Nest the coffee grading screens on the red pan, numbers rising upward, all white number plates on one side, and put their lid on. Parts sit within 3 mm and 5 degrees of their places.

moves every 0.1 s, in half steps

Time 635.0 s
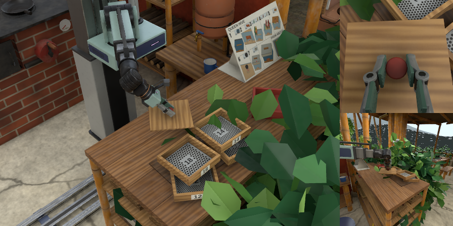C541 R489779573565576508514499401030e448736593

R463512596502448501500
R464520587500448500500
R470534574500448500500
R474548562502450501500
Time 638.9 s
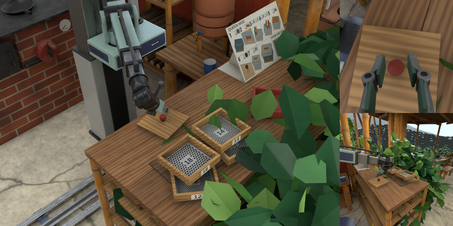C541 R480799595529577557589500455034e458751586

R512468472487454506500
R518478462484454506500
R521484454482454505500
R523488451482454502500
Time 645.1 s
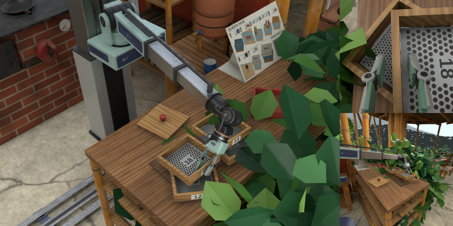C541 R521798504453576455431500572034e534752550

hold
hold
hold
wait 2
R500490500
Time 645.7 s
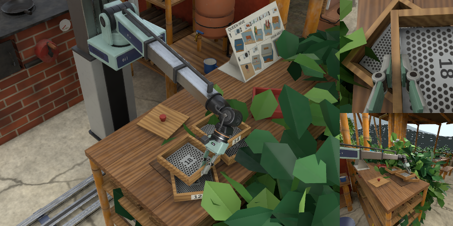C541 R521798504453576455431500572011e534752550

R499478502
R488458507500496500500
R470448516501492503500
R437456533501488503500
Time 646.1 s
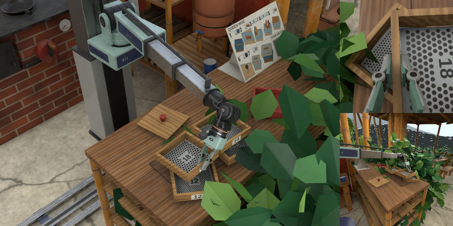C541 R519792505454576453429501570011e532748552

R408476549501486503500
R385496561502486501500
R376506564503486502500
R373510565502484504500
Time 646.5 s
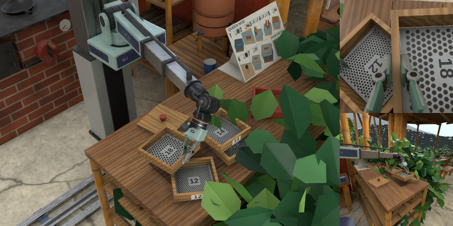C541 R501791515458576450423500564011e514746563

R373510565502484504500
R374510568502484504500
R374512568502486501500
R375516566502486501500
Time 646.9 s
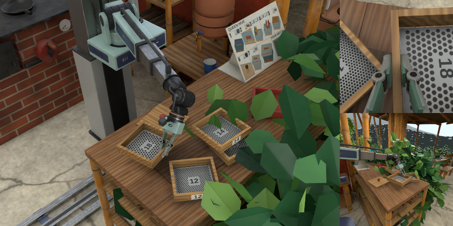C541 R480793526463576446417499556011e493747577

R376524564501484503500
R387542559502482504500
R404564551502482504500
R435576536502486501500
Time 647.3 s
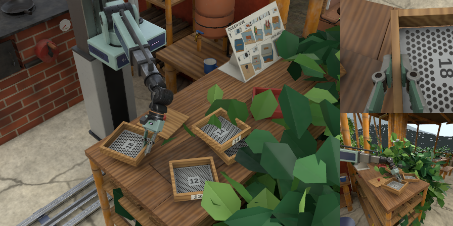C541 R462801535468575443412499548011e473753590

R463576519502490501500
R485558509
R495538504
R501520503
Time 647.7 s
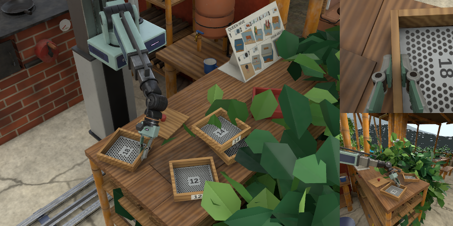C541 R459811537470576442411499545011e468761593

hold
hold
hold
R500500500
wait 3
R500500500500500500522
hold
hold
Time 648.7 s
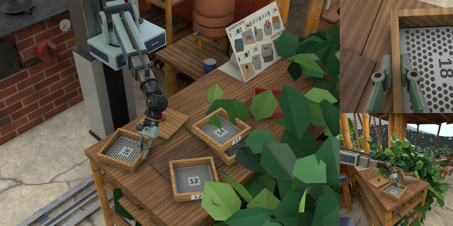C541 R459811537470576442411499545019e468762593

hold
hold
hold
R500496500
R502484501
